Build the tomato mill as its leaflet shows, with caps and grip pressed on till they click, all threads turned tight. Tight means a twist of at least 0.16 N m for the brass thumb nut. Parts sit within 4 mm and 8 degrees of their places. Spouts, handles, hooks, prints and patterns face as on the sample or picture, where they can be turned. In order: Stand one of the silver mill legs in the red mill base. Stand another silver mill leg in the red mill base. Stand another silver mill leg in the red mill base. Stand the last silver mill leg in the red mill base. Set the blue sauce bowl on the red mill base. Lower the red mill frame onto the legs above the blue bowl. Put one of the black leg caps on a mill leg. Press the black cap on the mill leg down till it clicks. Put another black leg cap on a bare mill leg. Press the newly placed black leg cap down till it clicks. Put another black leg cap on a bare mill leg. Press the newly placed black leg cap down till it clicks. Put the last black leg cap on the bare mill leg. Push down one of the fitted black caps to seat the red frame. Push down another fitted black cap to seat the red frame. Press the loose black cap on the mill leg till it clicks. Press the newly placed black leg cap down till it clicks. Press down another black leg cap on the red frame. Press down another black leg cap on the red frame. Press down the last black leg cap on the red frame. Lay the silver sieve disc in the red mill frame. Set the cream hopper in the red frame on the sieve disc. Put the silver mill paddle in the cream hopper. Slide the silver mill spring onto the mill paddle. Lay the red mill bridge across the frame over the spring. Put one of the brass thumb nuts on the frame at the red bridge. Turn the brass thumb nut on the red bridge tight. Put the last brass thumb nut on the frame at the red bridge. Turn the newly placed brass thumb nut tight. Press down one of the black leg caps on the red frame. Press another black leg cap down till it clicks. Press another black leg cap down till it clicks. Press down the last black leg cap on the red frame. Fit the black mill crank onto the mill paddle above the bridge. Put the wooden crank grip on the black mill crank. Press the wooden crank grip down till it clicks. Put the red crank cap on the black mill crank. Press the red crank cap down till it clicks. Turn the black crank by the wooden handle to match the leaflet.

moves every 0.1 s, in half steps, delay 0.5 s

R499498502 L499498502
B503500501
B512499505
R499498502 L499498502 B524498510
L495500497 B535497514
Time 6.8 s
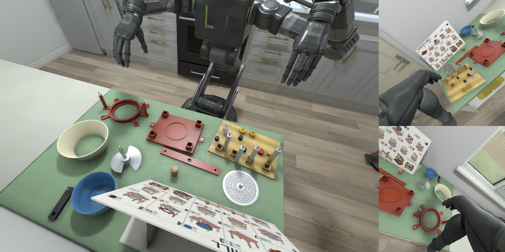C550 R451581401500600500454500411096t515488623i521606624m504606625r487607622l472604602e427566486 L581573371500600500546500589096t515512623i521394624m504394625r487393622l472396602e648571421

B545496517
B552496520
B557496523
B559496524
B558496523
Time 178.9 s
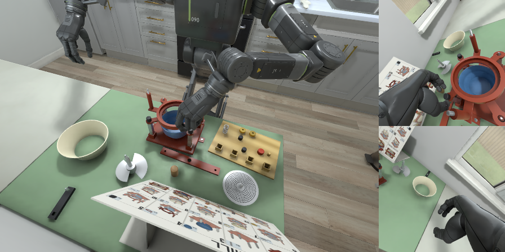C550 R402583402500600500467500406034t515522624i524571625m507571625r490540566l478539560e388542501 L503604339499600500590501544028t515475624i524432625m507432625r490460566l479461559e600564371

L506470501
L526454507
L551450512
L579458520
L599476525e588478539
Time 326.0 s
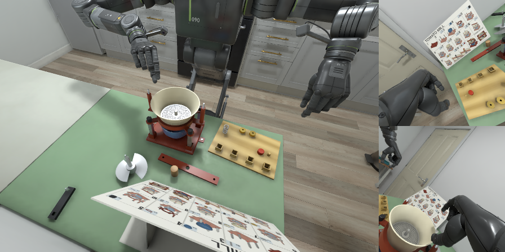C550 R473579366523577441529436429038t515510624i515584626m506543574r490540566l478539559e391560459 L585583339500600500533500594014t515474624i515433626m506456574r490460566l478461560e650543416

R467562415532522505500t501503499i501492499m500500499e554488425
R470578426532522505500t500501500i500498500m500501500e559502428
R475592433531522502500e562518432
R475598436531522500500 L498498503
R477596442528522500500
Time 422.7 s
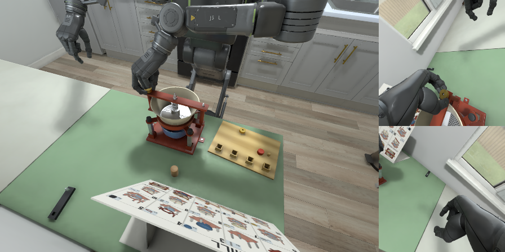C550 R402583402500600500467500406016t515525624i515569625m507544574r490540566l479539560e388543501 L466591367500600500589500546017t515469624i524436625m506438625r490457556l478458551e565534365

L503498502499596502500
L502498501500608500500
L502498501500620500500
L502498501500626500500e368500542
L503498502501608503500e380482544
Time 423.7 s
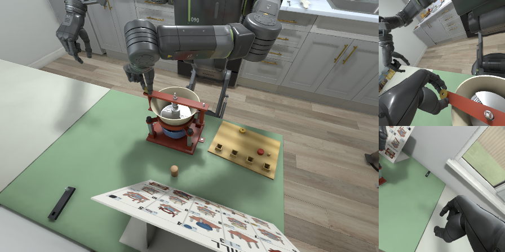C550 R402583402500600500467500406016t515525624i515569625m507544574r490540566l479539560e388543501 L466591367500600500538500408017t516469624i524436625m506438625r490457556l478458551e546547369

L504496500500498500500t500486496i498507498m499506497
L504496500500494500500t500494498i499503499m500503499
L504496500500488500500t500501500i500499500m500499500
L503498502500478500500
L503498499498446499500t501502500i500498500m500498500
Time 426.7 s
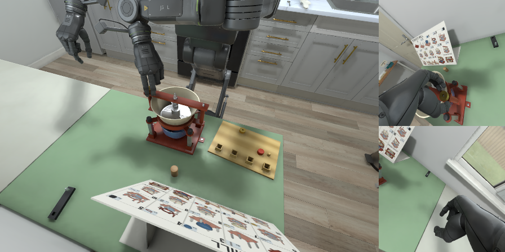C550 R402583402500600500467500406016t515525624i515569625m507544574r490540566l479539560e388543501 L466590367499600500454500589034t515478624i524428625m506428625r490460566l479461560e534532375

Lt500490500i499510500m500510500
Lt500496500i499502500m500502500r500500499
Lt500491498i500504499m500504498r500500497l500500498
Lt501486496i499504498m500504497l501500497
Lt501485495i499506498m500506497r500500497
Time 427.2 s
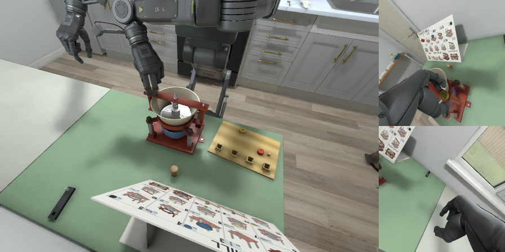C550 R402583402500600500467500405016t515525624i515569625m507544574r490540566l479539560e388543501 L466591367500600500448500585034t515478624i524428625m506429625r490460566l479461560e531534377

Lt501486496i499507498m500506498r500500497l501499497
Lr500500497
L503496499500522500500r500500497l500500498
L503496499500562500500r500500497l500500498
L504498500500598500500t501486496m499506499l500500498e571492463
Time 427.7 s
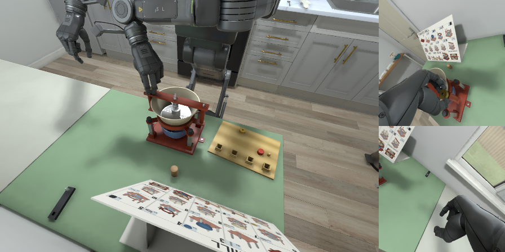C550 R402583402500600500467500406016t515525624i515569625m507544574r490540566l479539560e388543501 L466591367500600500448500586019t516470624i523435625m506436624r490460564l479461558e531534377

L504498500499614502500r500499497l500499498e589506458
L504496500499616502500
L502496501500616500500t500485496i499508499l500499498
L502498501502616501500
L502498501502616501500t499486496i499509498m500506498r500499499
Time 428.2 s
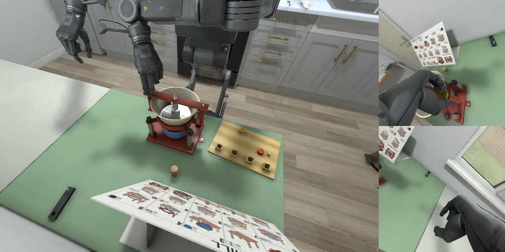C550 R402584402500600500467500406016t515525624i515569625m507544574r490540566l479539560e388543501 L466591367500600500471500596018t516469624i523436624m506437624r490460560l479460554e534533375

L502498501502612501500e574518486
L501498503501604503500
L499498502501596503500t496486495m501503499r500498499
L499498502501592503500
L502498501500592500500t493486495m501502499
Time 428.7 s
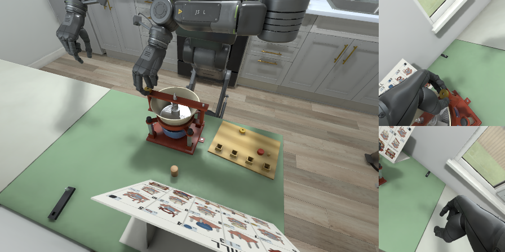C550 R402583402500600500467500405016t515525624i515569625m507544574r490540566l479539560e388543501 L466591367501600500561500579017t517469624i523435626m505438624r490459557l478459552e556534366

L501498503499576502500
L500498504499546502500
hold
Lt491486495i499510497
hold
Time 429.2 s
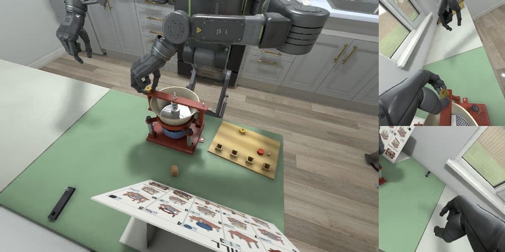C550 R402583402500600500467500405016t515525624i515569625m507544574r490540566l479539560e388543501 L466591366500600500600500509016t520468624i523435625m505440624r490457556l478459551e569540364

L502498504500504500500
L501498503500526500500t499486496i499511497
L502496501500548500500t503487497e470514503
L501496503500544500500
L502496504498524499500t504486496i498512496m500501500
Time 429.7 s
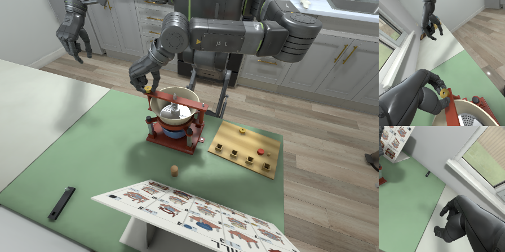C550 R402583402500600500467500406016t515525624i515569625m507544574r490540566l479539560e388543501 L466591366500600500598501482016t517469624i523435625m505441624r490457556l478459551e567545364

L504498505t506489497i498511497m500504499
hold
Lt507491498
L506498506t504495499i499506498m500501500
L507498509501498498500t500499500i500501500m500499501
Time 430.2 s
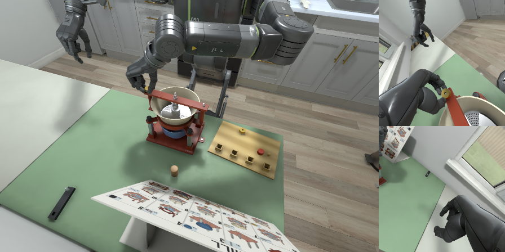C550 R402584402500600500467500406016t515525624i515569625m507544574r490540566l479539560e388543501 L465590366499600501592501460010t509464623i524437625m506442623r490457556l478459551e564547364

L508498510501492498500t499500500i500499500m500498501
L507500509501486498500t500501500i500498500m500497500
L508500507499470497500t501502500i500497500m500496500
L507500504499444497500t503502500i500497500
L505498503498422499500t506509501i500493500m500489501r500501502l500501502
L505500503498412499500t508510501i500495500m500488501r500502506l500501503
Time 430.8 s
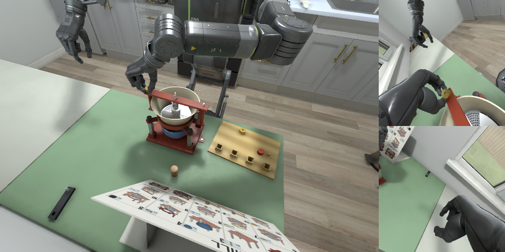C550 R402584402500600500467500406016t515525624i515569625m507544574r490540566l479539560e388543501 L466590366499600500591501459011t508466623i524436626m506444623r490457556l478459551e564547364

L503500502500410500500t509510501m500487501r500501505e497486501
L502498501500406500500t504504501m500495501r500501503l501501505e483516501
L500498500499398502500m500500501r500502504
L500496500497390501500t499499500m500503500l501501504
L503498499498388499500l500500502
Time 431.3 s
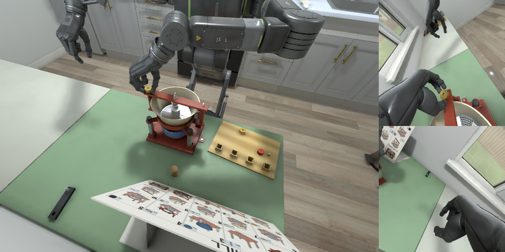C550 R402583402500600500467500406016t515525624i515569625m507544574r490540566l479539560e388543501 L466590367500600500600500498025t510472624i524431626m506435624r490458557l478459552e568542364

L502496501498406499500r500500502l500500502
L503496499498446499500
hold
Lr500499501
L504498500500500500500
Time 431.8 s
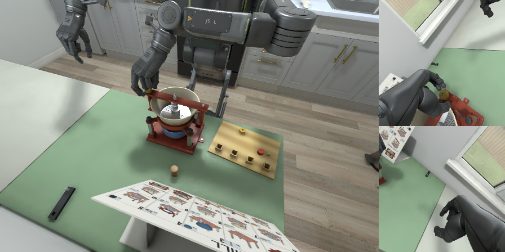C550 R402583402500600500467500406016t515525624i515569625m507544574r490540566l479539560e388542501 L466591367500600501569500572035t515478625i524429626m506428625r491461564l479461558e563541365

hold
Lt500498500i500503500m500502500
Lt500492500i500506500m500507500
Lt500490500m500510500
Lt500495500i500506500m500505500
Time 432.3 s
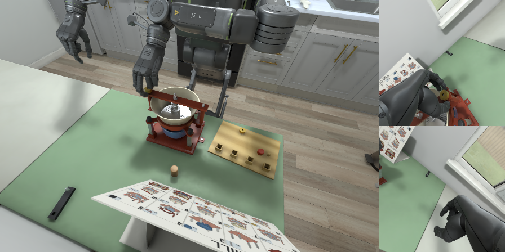C550 R402583402500600500467500406016t515525624i515569625m507544574r490540566l479539560e388542501 L466590367500600500542500591034t515478624i524429626m506429625r491460566l479461560e554541366

Lt500501500i500503500
Lt500496498i500503499m500500499r499500499l500500499
Lt501489497i499504498m500503498r500500497l500500497
Lt501493498i499503499m500502499l501500497
L503498502500502500500t501494499r500500497
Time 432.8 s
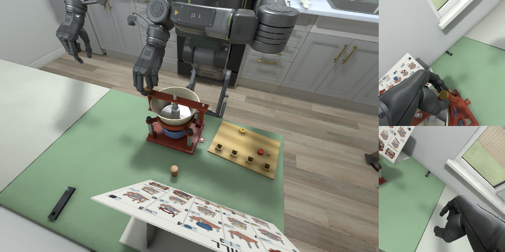C550 R402583402500600500467500406016t515525624i515569625m507544574r490540566l479539560e388542501 L466590367500600500542500591021t515471625i524434626m506436625r491460566l479461560e553541366

L504498500500526500500t501493498i499505499m500503499r500500497l501499498e519494495
L504498498500554500500t501491498i499506498m500504499l500500498
L505498496500574500500r500500497l500500498
L505498499500578500500t499489497i499506498m500503499r500500497l500500498
L504498498499580502500t497487496i499507498m500503499l500499498e551508493
L501498498501578503500t495486496i499508498r500499497l500499498
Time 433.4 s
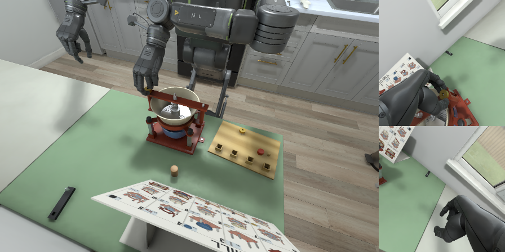C550 R402583402500600500467500406016t515525624i515569625m507544574r490540566l479539560e388542501 L466591367500600500542500591019t515470624i523436625m506437624r490460563l479461557e554541366

L502498497502578501500m500505498l500499498
L502498497502576501500t493487496
L502498497499554502500r499499499l500499499
L501498498
hold
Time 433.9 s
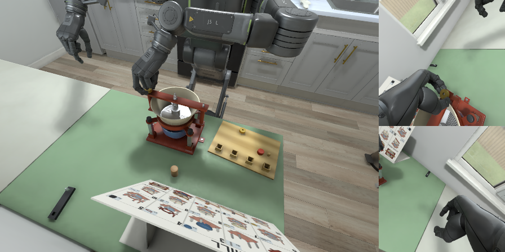C550 R402583402500600500467500405016t515525624i515569625m507544574r490540566l479539560e388543501 L467591367501600500583500556017t519469624i523436625m506438624r490460559l479460554e565542364

L502498501502502501500t495488496i499509497r500499499l500500499
hold
hold
hold
L502498501500528500500
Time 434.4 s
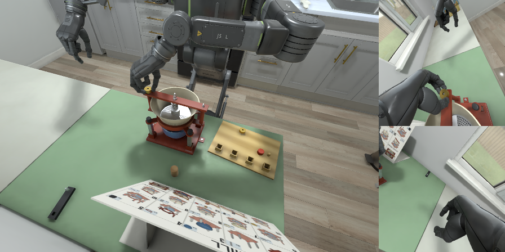C550 R402583402500600500467500406016t515525624i515569625m507544574r490540566l479539560e388543501 L466591366500600500599500510016t517468624i524435625m505439624r490459557l478458552e569545364

L501498503500550500500
L499498502500544500500
L499496502500522500500t494488496m501502499r500499500
L501496503t499490497i499510498
Lt501493498i499509498m501499500
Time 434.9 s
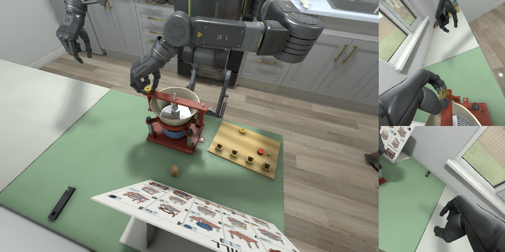C550 R402583402500600500467500406016t515525624i515569625m507544574r490540566l479539560e388543501 L466591366500600500600500510016t517469624i524436625m505439624r490458556l478458551e569545364

Lt503491498m500500501
Lt503489497i498510497m500501500
Lt503490498i498507498
L504498505500498500500t501497499i499502499m500500499
L503498507500494500500t500501500i500499500m500499500
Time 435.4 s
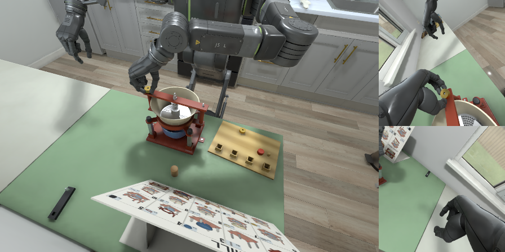C550 R402584402500600500467500406016t515525624i515569625m507544574r490540566l479539560e388543501 L466591366500600501599500485014t510467623i524436625m506441623r490457556l478458551e567548364

L503498507500488500500t500501500i501499500m500498500
L504498505500480500500t500502500i500498500m500497500
L504498505500454500500t500502500i500497500m500497500
L502498504500426500500t501506500i500494500m500493500r500501501l500501501
L502498504498406499500t504508500i500495500m501491501r500500503
L502498501500400500500t505507501m501491502r500501504l500501504
L500498500499394502500t503503501i499499500m500496501r500503504
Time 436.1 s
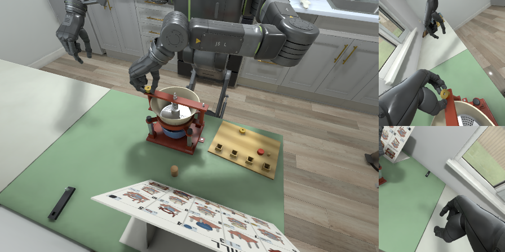C550 R402583402500600500467500406016t515525624i515569625m507544574r490540566l479539560e388543501 L466590366500600500599500489017t510470623i524435625m506439624r490457556l478458551e568547364

L501498498499392502500t502500501r500502506l501501506
L502498501500390500500
L502496501500390500500m500501500r500500504l501501504
L502498501500388500500
L502498501498388499500r500500502e398490537
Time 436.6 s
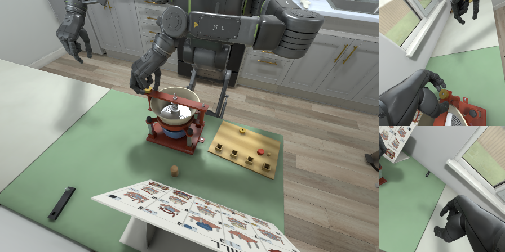C550 R402583402500600500467500406016t515525624i515569625m507544574r490540566l479539560e388543501 L466591367501600500589499545033t513477624i524429625m507429625r490457558l478459552e566542364

L503500502501390498500l500500501e405482541
L503496502501392498500e409476546
L503498502501416498500
hold
L503500502500486500500
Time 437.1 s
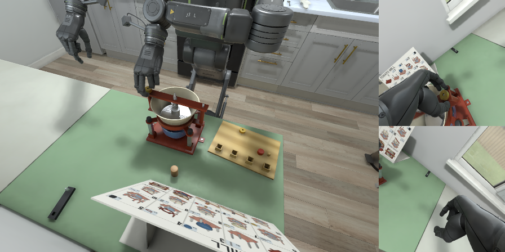C550 R402583402500600500467500406016t515525624i515569625m507544574r490540566l479539560e388543501 L466590367499600500519500598034t515477625i524429625m506429625r490460565l479461559e548541368

hold
hold
Lt500496500i500503500m500503500
Lt500494500i500505500m500508500
Lt500494500i500505500m500507500
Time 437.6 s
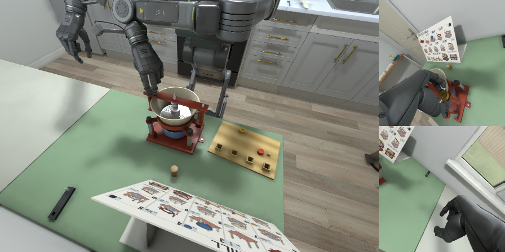C550 R402584402500600500467500406016t515525624i515569625m507544574r490540566l479539560e388543501 L466590367500600500448500586033t515477625i524429625m506429625r490460566l478461560e531539376

Lt500494500i500505500
Lt500495500i500505500m500504500
Lt500496499i500501500m500501500
Lt501492497i499502499m500503499r500500498l500500498
L503498499t501488496i499504498m500504498r500500497l501500497
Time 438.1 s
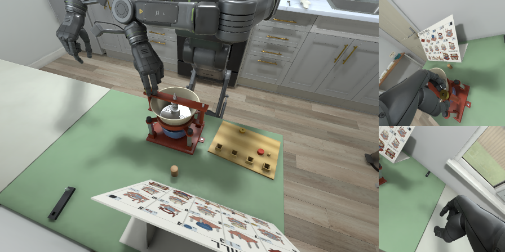C550 R402583402500600500467500405016t515525624i515569625m507544574r490540566l479539560e388543501 L466591367500600500448500585028t515475625i524431625m506432625r490460566l478461560e531539376

L503498499500506500500
L503496499500528500500t501487497i500506499m500506498r500500497l501499497
L504496500500550500500r500500497
L504496500499564502500l500500498
L504498500499568502500i499508498m499506498r500500497l500500498e552484475
L504498500500568500500t498486496i499509497l500500498
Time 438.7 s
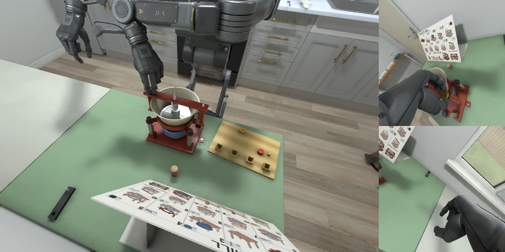C550 R402583402500600500467500406016t515525624i515569625m507544574r490540566l479539560e388543501 L466591367500600500448500585018t515470624i523436625m506437625r490460564l479461557e531539376

L504498500500568500500t497485495i498510497r500499497l500499498
L503498499500568500500t496484495r500499497l500499498
L504496498500564500500t494484495i498510497e555494482
L503496499500542500500t492485495m501502499r499499498l500499498
hold
